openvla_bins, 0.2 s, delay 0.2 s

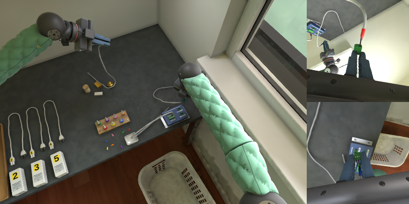R 153 -14 955, 5 47 88, 78 53 -33, 15. L -190 -243 800, 70 3 71, 7 -100 -2, 6. Camera 1722, -2 -48 -88

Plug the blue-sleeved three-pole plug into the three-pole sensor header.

126 133 126 102 101 99 18 128 128 128 128 128 128 0
